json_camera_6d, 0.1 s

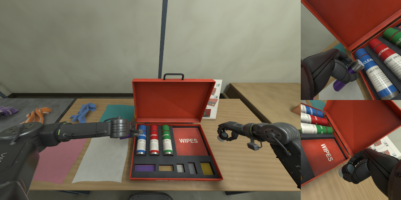R 380 184 519, 0 73 68, -42 -62 66, 29, tips 14 19 104, 19 60 106, 3 60 105, -11 53 102, -23 55 92. L -97 192 574, 10 80 60, 5 59 -80, 24, tips 13 -20 104, 17 -57 105, 3 -57 105, -11 -55 102, -23 -52 92. Base. Head 0 43. Camera 650, 0 -73 -68
{"right": {"position": [0.380, 0.184, 0.519], "rotation": [-0.907, 0.290, -0.306, -0.421, -0.620, 0.662], "gripper": 0.029, "thumb": [0.014, 0.019, 0.104], "index": [0.019, 0.060, 0.106], "middle": [0.003, 0.060, 0.105], "ring": [-0.011, 0.053, 0.102], "little": [-0.023, 0.055, 0.092]}, "left": {"position": [-0.097, 0.192, 0.574], "rotation": [0.993, -0.113, -0.019, 0.052, 0.594, -0.803], "gripper": 0.024, "thumb": [0.013, -0.020, 0.104], "index": [0.017, -0.057, 0.105], "middle": [0.003, -0.057, 0.105], "ring": [-0.011, -0.055, 0.102], "little": [-0.023, -0.052, 0.092]}, "base": [0.000, 0.000, 0.000], "head": [0.000, 0.751]}

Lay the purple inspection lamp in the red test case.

{"right": {"position": [0.380, 0.184, 0.519], "rotation": [-0.907, 0.290, -0.306, -0.422, -0.620, 0.662], "gripper": 0.014, "thumb": [0.016, 0.040, 0.098], "index": [0.017, 0.045, 0.102], "middle": [0.004, 0.052, 0.103], "ring": [-0.011, 0.053, 0.102], "little": [-0.023, 0.054, 0.092]}, "left": {"position": [-0.063, 0.223, 0.548], "rotation": [0.999, -0.038, -0.005, 0.017, 0.552, -0.833], "gripper": 0.010, "thumb": [0.013, -0.042, 0.097], "index": [0.017, -0.044, 0.101], "middle": [0.003, -0.050, 0.103], "ring": [-0.011, -0.052, 0.101], "little": [-0.023, -0.053, 0.092]}, "base": [0.000, 0.000, 0.000], "head": [-0.002, 0.750]}
